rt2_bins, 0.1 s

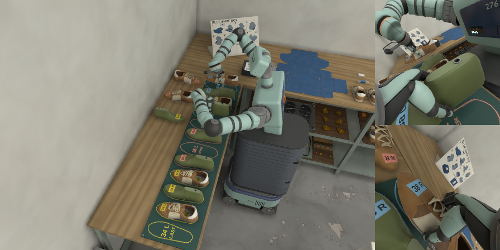R 400 -215 118, -29 0 -96, 1 -100 0, 55, tips 12 7 105, 18 75 106, 3 74 106. L 388 105 118, -34 1 -94, 0 100 1, 61, tips 13 -4 105, 18 -76 106, 3 -78 105. Base. Camera 154 1441 1348, 20 -67 -72, -96 -29 1

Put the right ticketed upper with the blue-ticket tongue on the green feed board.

0 128 128 128 128 128 128 129 128 128 128 128 128 128 128 128 128 128 128 128 128 128 128 110 128 129 128 128 127 128 128 128 128 128 115 128
